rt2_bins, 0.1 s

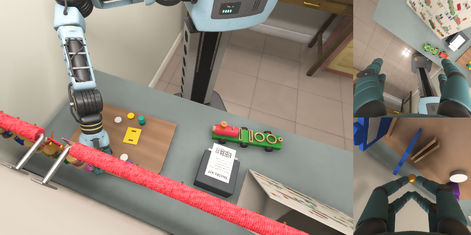R 467 -555 840, 58 -14 -80, -17 94 -29, 11, tips 19 -13 130, 19 14 131, -19 4 130, -19 -6 130. L 539 205 1261, 0 0 -100, 0 -100 0, 112, tips 19 66 131, 19 -66 131, -19 -66 131, -19 66 131. Base. Camera 694 -369 1463, -49 14 -86, 23 97 3

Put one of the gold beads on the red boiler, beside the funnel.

0 126 131 132 122 122 127 255 128 128 128 128 127 127 128 128 127 128 128 128 128 128 128 128 128 128 0 128 128 128 128 128 128 128 128 128 128 128 128 128 128 128
